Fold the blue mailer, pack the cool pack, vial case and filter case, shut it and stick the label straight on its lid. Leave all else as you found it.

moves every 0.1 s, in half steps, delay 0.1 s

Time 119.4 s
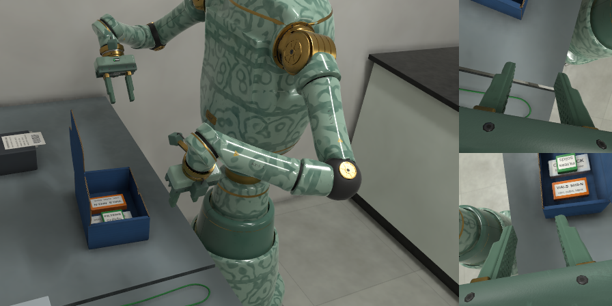C532 R453677596530573439410500457045e467661691 L500691503483593533589500546045e581651480

B453497472
B466498479
B483499489
hold
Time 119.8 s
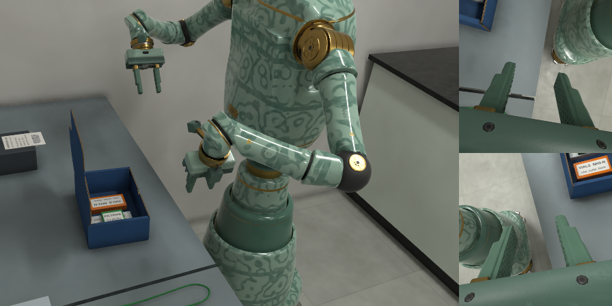C532 R466676610525573437407499462045e486661704 L508691514485593534592500540045e586651486

hold
hold
hold
hold
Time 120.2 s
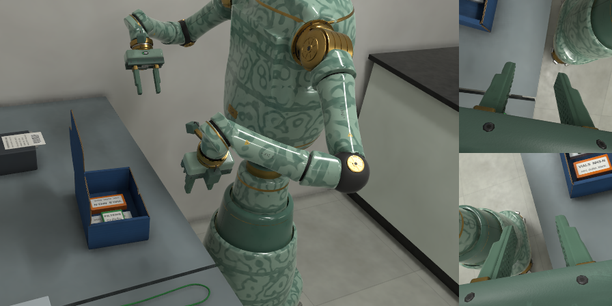C532 R465677609526573437407500462045e485661704 L507691513485593535592500540045e586651486

hold
hold
hold
hold
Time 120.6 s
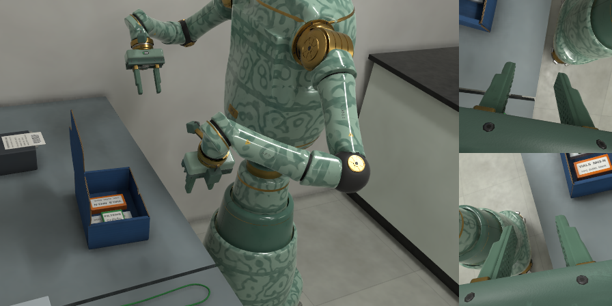C532 R465677609526573437407500462045e485661704 L507691513485593535592500540045e586651486

R500502500e494492507 L500502500e500492494
R500514500e479474526 L500514500e499476477
R500532500e466468538 L500530500e498472464
R499546503e465478534 L500546500e497484467
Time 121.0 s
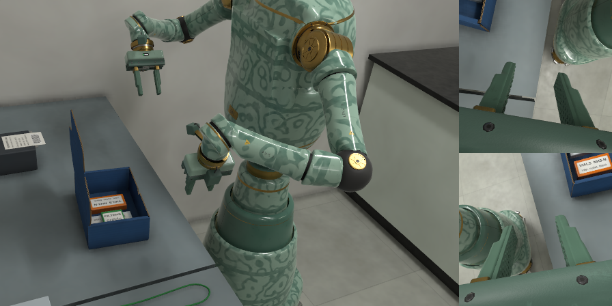C532 R465680609526573437407500462045e481657708 L507694513485593534592500540045e586648482

R498548501e471492525 L500550500e495498474
R500544500e477500518 L502544499e496506480
R503532501e480500515 L502532499e496506484
Re485492511 Le497498488
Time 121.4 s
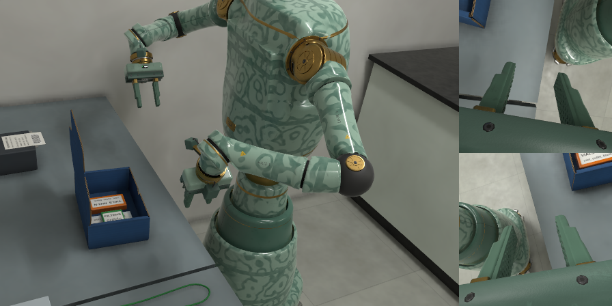C532 R465690609526573437407500462045e476656712 L507704513485593534592500540045e585649478

hold
hold
hold
hold
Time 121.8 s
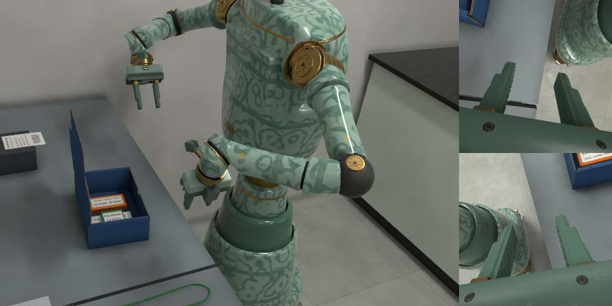C532 R465690609526573437407500462045e475655712 L507704513485593534592500540045e585648477

R466498475 L462482486
R432496452 L423464472500502500500
R414498441501502502500 L400456464
R414498441 L402456463499502503500
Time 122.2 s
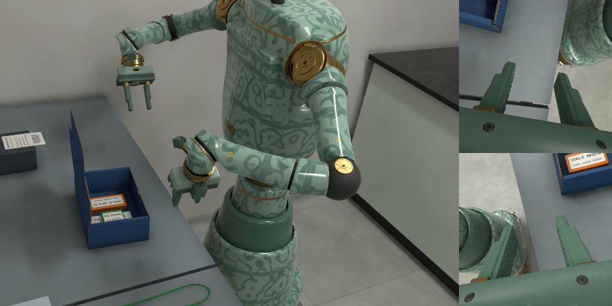C532 R454689601526573437407500462045e469660702 L494698508486593535592499539045e573652477

R417496442499502503500 L405454464499502503500
R419494441 L405454464499502503500
R417496442 L403456465499502503500
R415496442499502503500 L403458465
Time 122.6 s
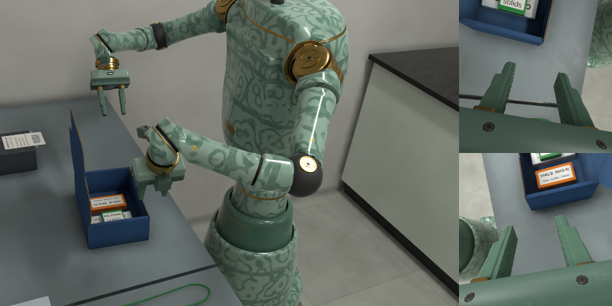C532 R435688587525573436407499463045e460661685 L472688499485592535593501537045e554651480

R417498442 L403462465498502501500
R417504442 L401470466
R417514442501502502500 L398494469497500503500
R424520447 L403516476
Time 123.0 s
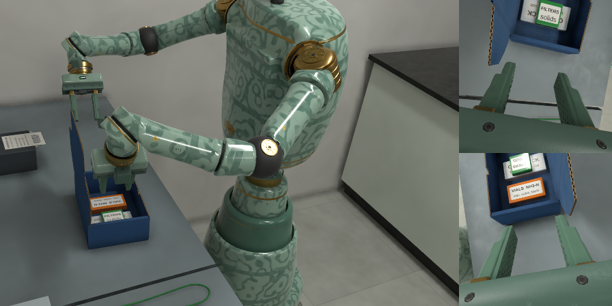C532 R419690574525573436407499463045e454659665 L451684492485592535593501536045e532646487

R454516467 L438520487
R482506488 L479508496498500501500
hold
hold
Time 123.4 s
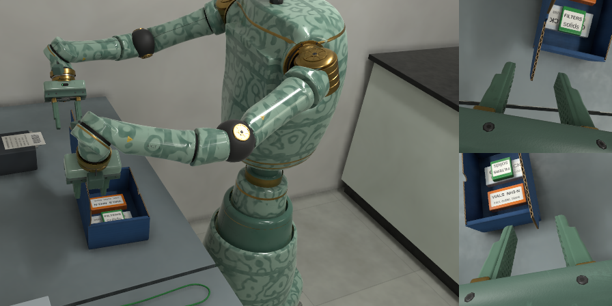C532 R415691571524573436407498463045e453657657 L446685491485593535593501536045e523643493

hold
L499502498
R507516486500500500485 L497520508500500500484
R518542460 L490556524501500497500
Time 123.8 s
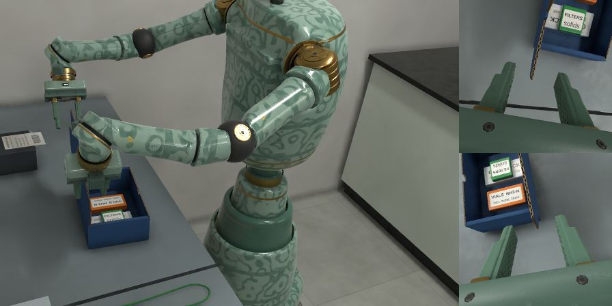C532 R415692570524573436407498464037e454657656 L446687492485593534593502536029e523644494

R520554450501500497484 L489570531501500497490
R513540464 L490552522
R506518484 L496524510
R505504496
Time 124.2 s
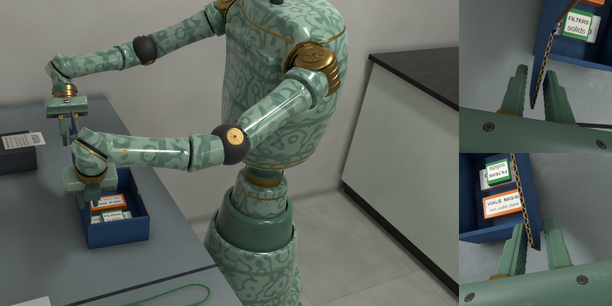C532 R418701563525573436407500463021e456660649 L443698496486593535593500536019e521648498

hold
hold
R500500500500500500480 L502498499500500500480
hold
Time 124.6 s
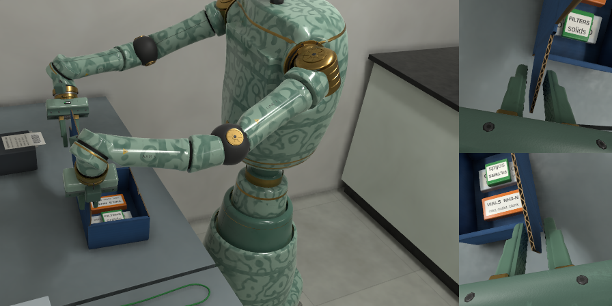C532 R418701563525573436407500464003e456660649 L443698496486593535593500536017e521649497

hold
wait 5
R500496500 L501498502
hold
hold
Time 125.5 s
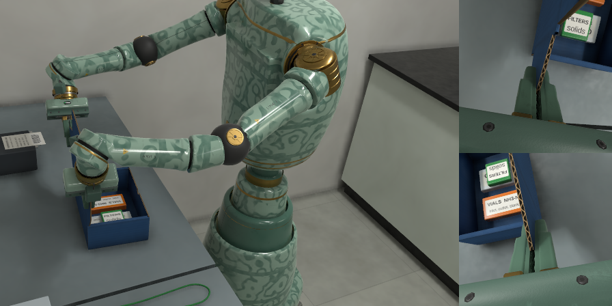C532 R418701563525573436407500463002e456660649 L444698496486593535593500536002e521649497

hold
R510498502501524502500 L508498503500476500500
R517500504501546502500 L514498507498454501500
R526500504499556503500 L521498513498444501500
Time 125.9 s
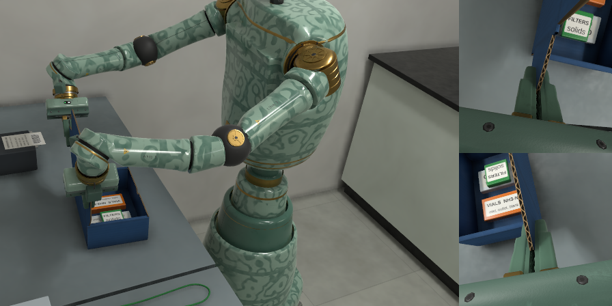C532 R418701563517573434403499474002e457664657 L444698496482593533589501546002e527652494

R525498503499556503500 L521498513501444502500
R523502499500556500500 L517500515500444500500
R523502497500556500500 L515500515502444499500
R524500494500556500500 L514500518500444500500
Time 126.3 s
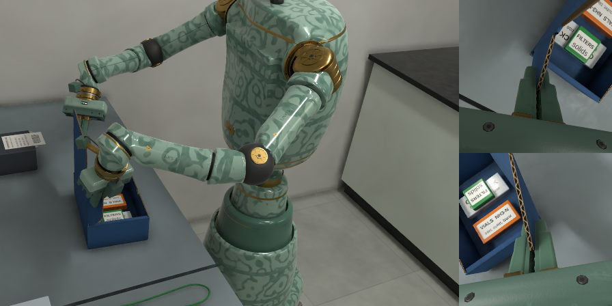C532 R424701563485573433402499520002e461669667 L448698499468592522559502580002e538656488

R522500491499554503500 L510498520501444502500
R521502489499554503500 L510500520501444502500
R521502487497554503500 L509500520502444504500
R520502485498554505500 L507502523502446504500
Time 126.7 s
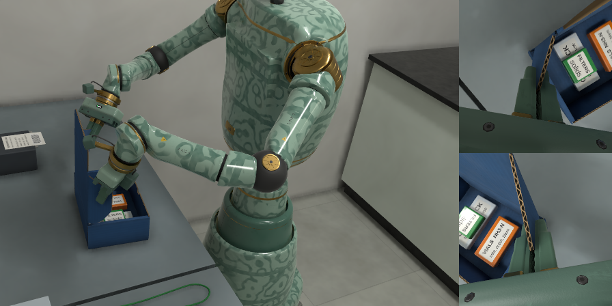C532 R427701562462571441415498553002e467677663 L450698502461592509527502596002e543657486

R519502483498554505500 L505502522502446504500
R518502481495554504500 L503502523502446504500
R518504481495552504500 L502502525502446506500
R518504481493550509500 L504504524502448510500
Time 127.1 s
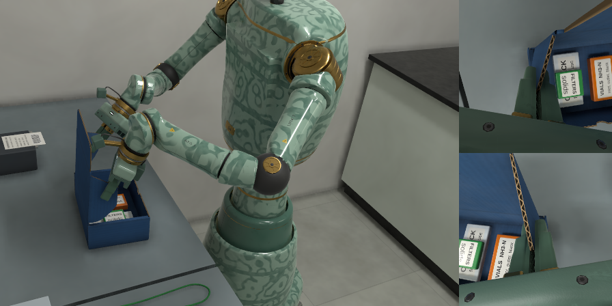C532 R431701560439568460444499583002e478685648 L451698506457590492486502599002e543660488

R522508484491546515500 L506506526501454517500
R525514492486530528500 L516514522495470528500
R528522499485514541500 L524524520489486541500
R530528505484500550500 L529530518483498548500
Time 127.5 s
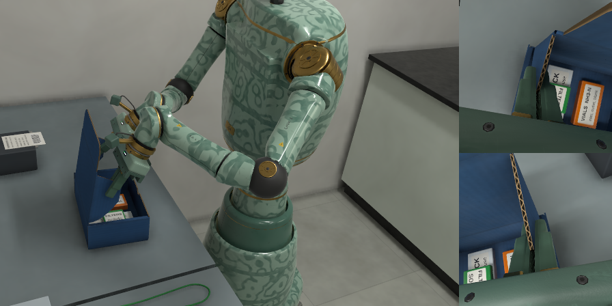C532 R435704558418551474472503596002e488690643 L454701511443578475457498590002e549666490

R528534505486496554500e507512538 L530536515481502549500
R526538504486494556500e506506526 L527540513480504550500
R520536502488494553500e510506509 L525540513479506548500
R515524500492496534500 L518528512486506528500
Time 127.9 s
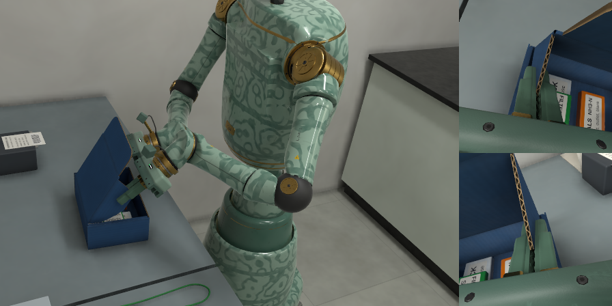C532 R439710560407519469469504595002e490692649 L459707512421552466458495591002e565674492

hold
L499504507499502498500
hold
hold
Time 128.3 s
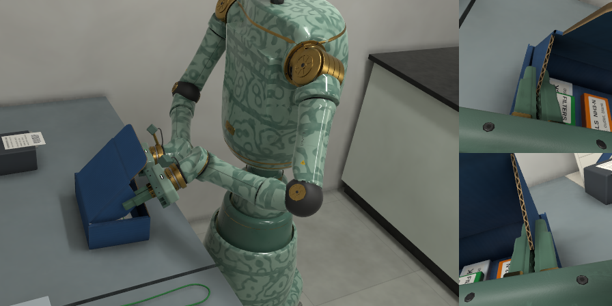C532 R441712560406509468469505595002e491693649 L461709513417543464459495591002e566676493

R501502497 L498502505498504496528
R502502499 L505500507498506496529
L535480505495508493500
L566460503494514490506
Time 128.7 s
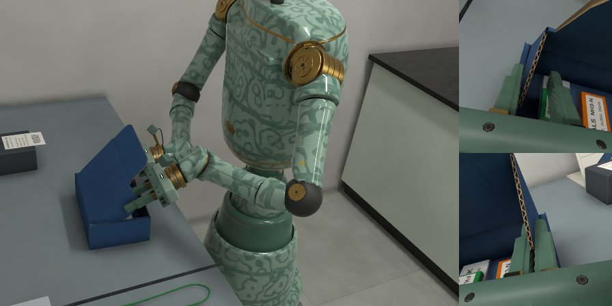C532 R441712560406509467467504594002e491693649 L462709514417544466461496592031e568675492

L565452484489528479500
L547456461483542466505
L530458448481550460500
L527456450481550460507
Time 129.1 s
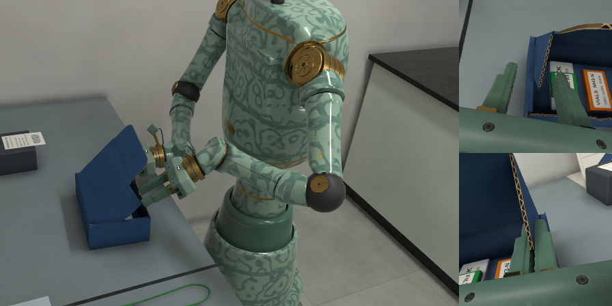C532 R441712560406509467467504594002e491693649 L474700510420556480483509598042e577655479

L518456460481550460500
L506456474481550460508
L490456487481552460500
L480456500481552460508
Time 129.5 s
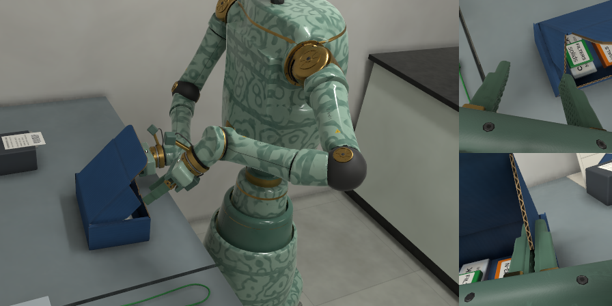C532 R441712560406509467467504594002e491693649 L477691504435576498522521595057e576640474

L473454509483552459500
L471454514483550459508
L470454517484550461500
L468456518482550462507
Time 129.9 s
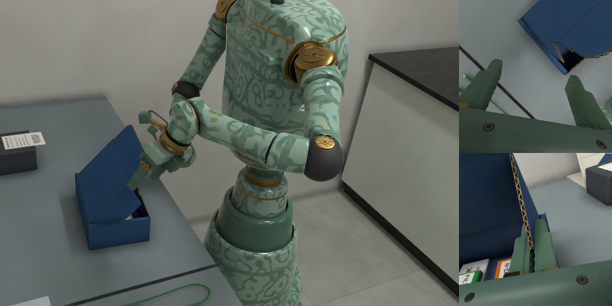C532 R441712560406509467467504594002e491693649 L472682505461592507561520577073e557636474

L464460528482550462500
L458468544482548462503
L452486566485536469500
L448502583490526480500
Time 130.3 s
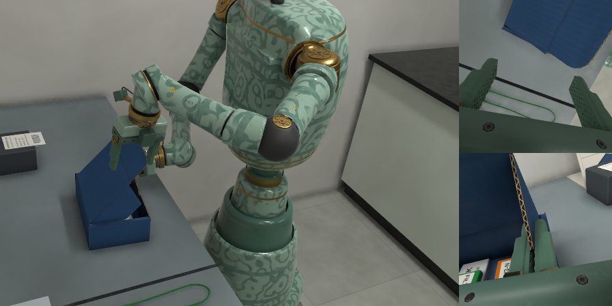C532 R441712560406509467467504594002e491693649 L462675514491600504588506547083e532629483

L448516589492518486500
L454524587494514490500
L473538570497508493500
L492550549499504498503
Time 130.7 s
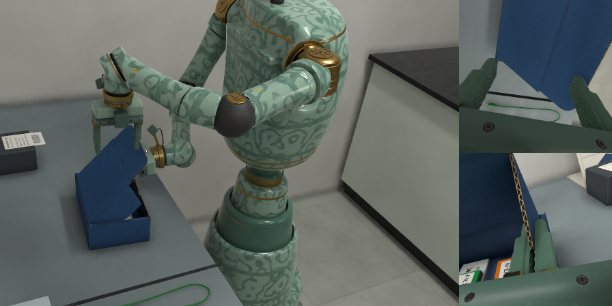C532 R441712560406509467467504594002e491693649 L453678530500600500593500537083e516629497

L514560529
R498500501500500500500 L524564516
L516572506
L500574500500500504480
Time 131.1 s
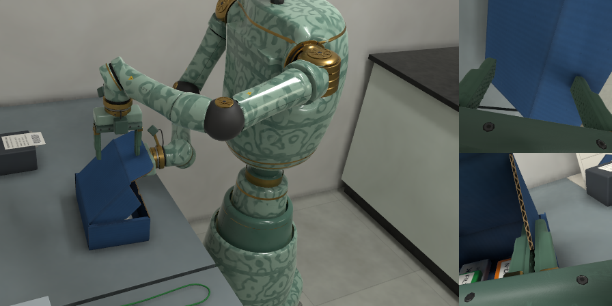C532 R441712560406507467467504594002e491693650 L455690535501600500593499536086e516637497

L497556497495498515500
L502534499490498528474
L502518499490500532500
R504500498 L494510496491500530489
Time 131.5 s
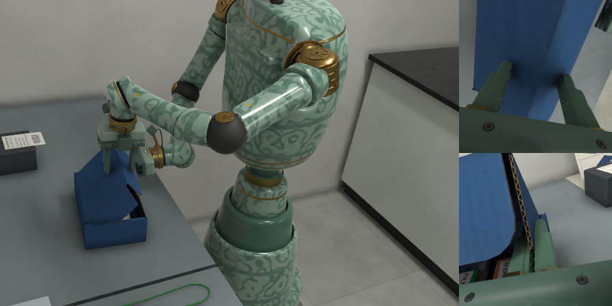C532 R440712561406508468468503595002e491693649 L455700535489599496593512536052e520643495

L491510493491498525500
L491510495493498520497
L494508496
L498506496500500504500
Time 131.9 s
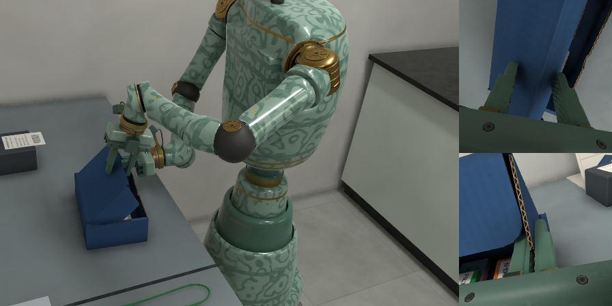C532 R440712560406508468468503595002e491693649 L453701535473596490589528535039e523645494

hold
hold
R502500499499500498512
hold
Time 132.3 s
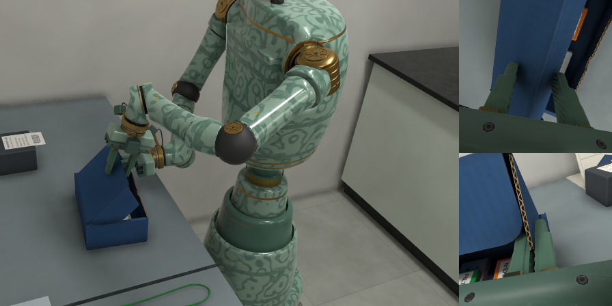C532 R440712560406508468468503595004e491693649 L453701535472596490589529534039e524645493

hold
hold
R505498502
R542496513
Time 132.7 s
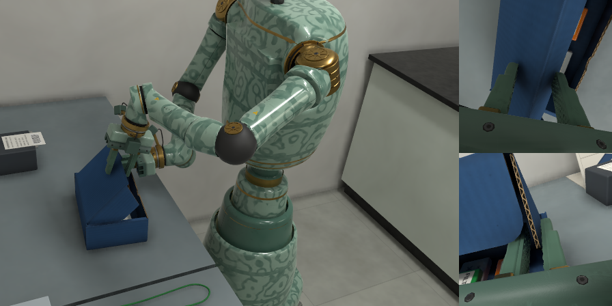C532 R441712560406509468468503595014e491693649 L453701535473596490589529534040e524645493

R571492524505500502500 L501506497499498503500
R540492539525494503503e504504546 L502514495496500510500
R484494550546490502504e458484559 L506524493491502521500
R438496554558486504500 L509530496490502528500
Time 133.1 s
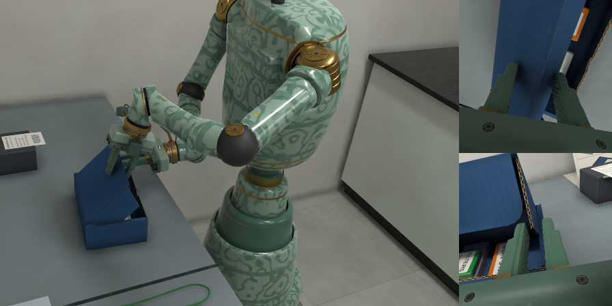C532 R448711567407513465464488592019e491693658 L453703535465593487587537532040e526648493

R418498558562488504500 L516536498489500531500
R411496561563488506500 L520536500489498531500
R412496559565486505505e427442552 L520536502490500528500
R416496557564486503500e429436547 L516530502492500523503
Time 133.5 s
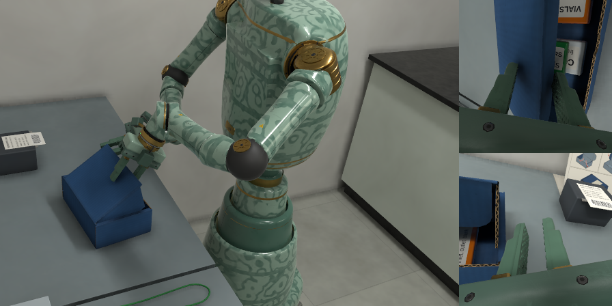C532 R429711580410526465456443570023e476684670 L456710535444581480576559528040e533656491

R416496557562486502500e435434540 L515526500493500514500
R418498558562486502500e444434537 L519516503501500493500e502498499
R418496558562486502504e450434530 L522510506510500472500
R418496558562486502500e456434525 L525502507513500460500
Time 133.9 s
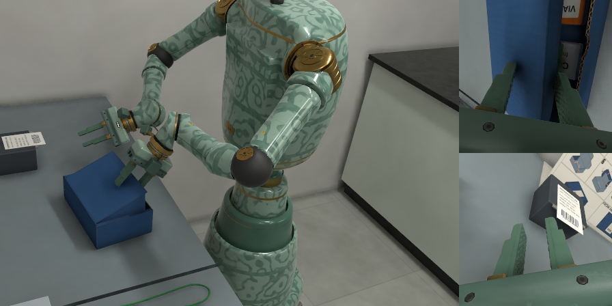C532 R414710590412537469453421539027e464670677 L459713536448583481578555529044e533656491

R416496559564486502503 L525504509515500459530
R416494559564486503500 L525514507511500465500
R424494556560486503500 L522524506510500472508
R452496535538490502500 L519532505508500477500
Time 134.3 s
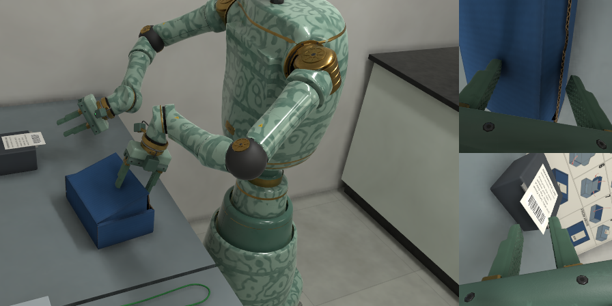C532 R395709603414546480454411492030e457658680 L464716538472596490590530533082e530653492

L514532503507500480503
R501500502 L510530502503500486500
L506524500501500493500
L504516500500500496500
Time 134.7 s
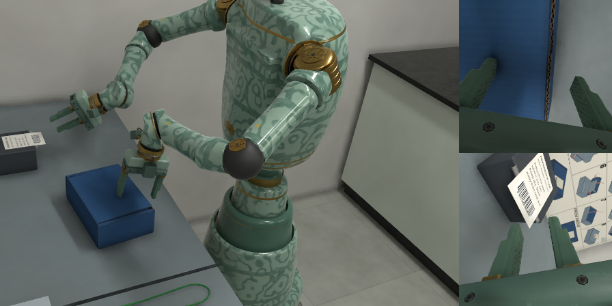C532 R394709603414547480454412489030e456657680 L466721538480598493592522533085e529655494

L502500499501498497497
L496466500502500495500
L483432501506500493482
L457430501511500491500
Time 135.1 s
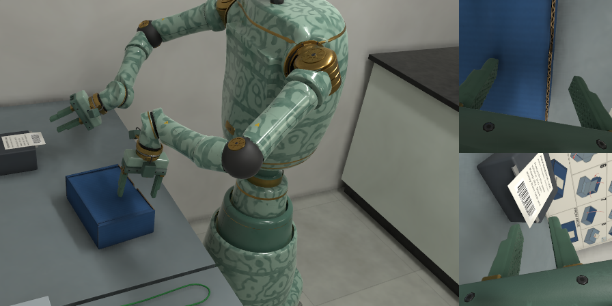C532 R394709603414547480454412489030e456657680 L465715538483598495592518534064e527652493

L433448500517500489482
L417460498520502490500
L412462498520502491482
L414462497520502491500
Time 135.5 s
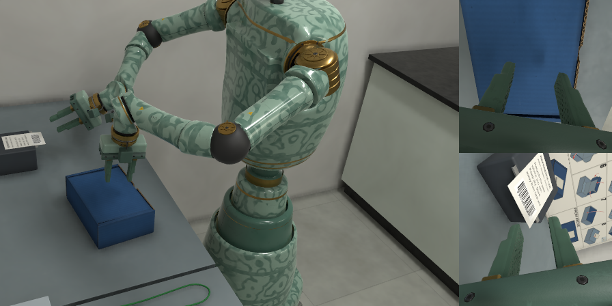C532 R394709603414547480454412489030e456657680 L449706538490599508594506535028e518647499

L419464499518500492500
L448478500511500495500
L480492500
hold
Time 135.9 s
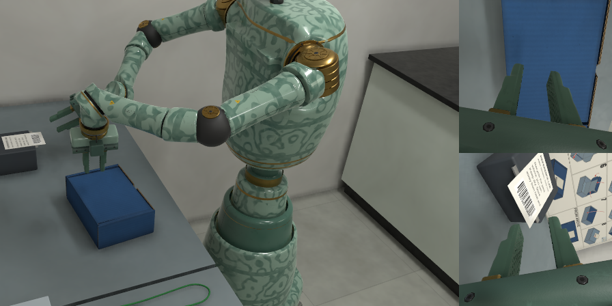C532 R394710603414547480454412490030e456657680 L438701537495598517594499535028e510644508

hold
hold
hold
hold
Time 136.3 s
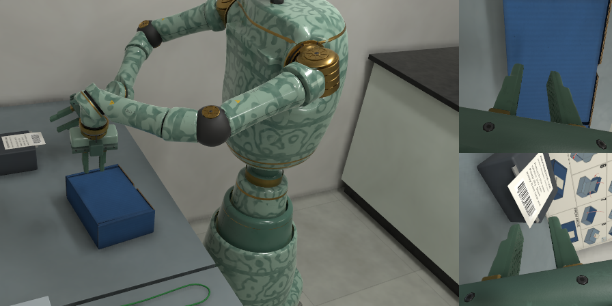C532 R394709603414547480454412489030e456657680 L438701537494598517594500535028e510644508

L502500499
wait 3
R496512500494488518500
R490526498490476532500e515520509
R491536499487470540500e518530507 L501500502
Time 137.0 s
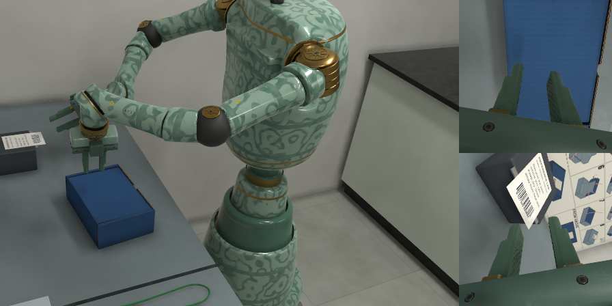C532 R393711603412540474462408490030e458659681 L438701537494598517594500535028e511644508

R490532496485470541500e519536494
R478534488485476543500
R463528479485484541500
R464520476487492527500
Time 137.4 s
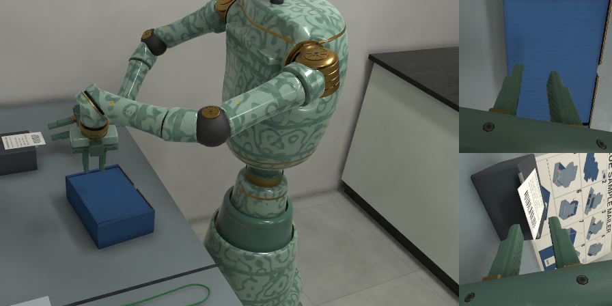C532 R388718601411509456492400496030e462668674 L438701537494598516594500535028e511644508

R473506481494496511494
R485498491
R496498500500500500476
hold
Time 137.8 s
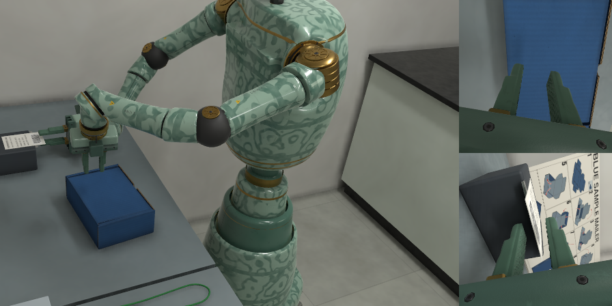C532 R383719598411500454500400500010e462671668 L438701537494598516594500535028e510644508

hold
hold
hold
hold
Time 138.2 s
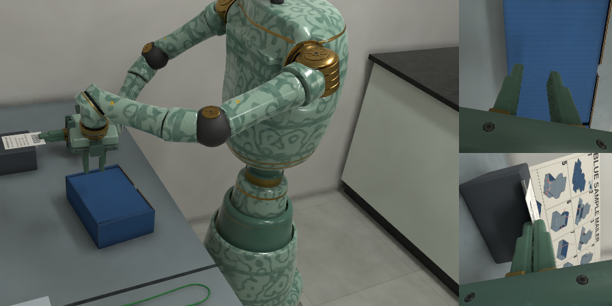C532 R383719598411500454500400501000e462671668 L438702537494598517594500535028e511644508

R510498504
R524494510
R538490519
R549482523
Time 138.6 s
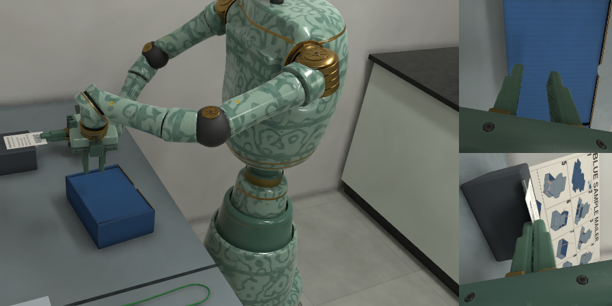C532 R386719600411500454500400500000e463670673 L438702537494598517594500535028e510644508

R563464526
R573448519e508476570
R580450488501496502500e505484543
R580466453501494502500e506502508
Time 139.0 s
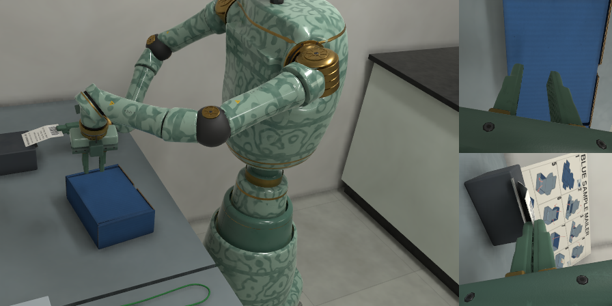C532 R402710603412500453500400500000e464667686 L438701537494598516594500535028e510644508

R579478430500492500500e506518482
R578484422498492501500e506524467
R576488418498492501500e506528458
R576490418501494502500e510532450
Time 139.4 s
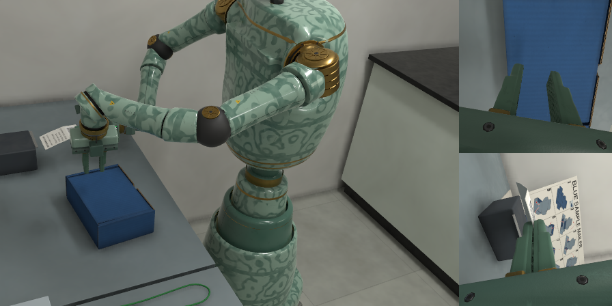C532 R418707589414500449500400500000e466671680 L438702537494598516594500535028e510644508

R574492417501494502500e514534444
R573496415e518534438
R570498414498496501500e521534431
R570502414e526534426
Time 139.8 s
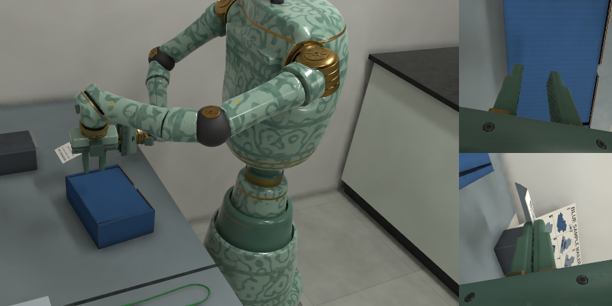C532 R434706571416500446501400500000e470679667 L438701537494598516594500535028e510644508

R568504415500498500500e530532422
R566506414e536530420
R566506414e541526416
R562506420e540520420
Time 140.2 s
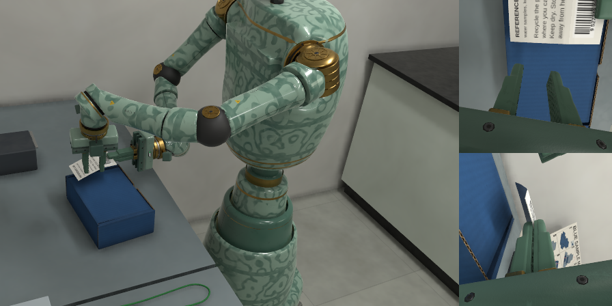C532 R448707554416499446501400500000e477685651 L438702537494598516594500535028e510644508

R539504449
hold
R500500500
hold
